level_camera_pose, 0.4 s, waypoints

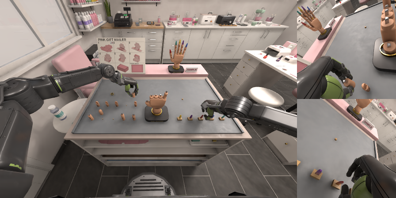R 325 480 338, 0 100 -1, 9 1 100, 10, tips 17 29 106, 18 65 108, 6 43 75, -10 40 66, -22 39 59. L -100 439 471, 7 100 -6, -77 2 -63, 11, tips 15 -32 124, 24 -59 126, 5 -57 125, -10 -43 56, -22 -42 51. Base. Head -1 46. Camera 541, 0 72 70, 100 0 0
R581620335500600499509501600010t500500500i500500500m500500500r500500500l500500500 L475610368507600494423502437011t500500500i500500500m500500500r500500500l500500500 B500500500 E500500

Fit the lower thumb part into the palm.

R581620335500600499509501600009t500501500i501499500m500500499r500500501 L479606363513599492444501417000t501480493i497513495m500509495 E499500
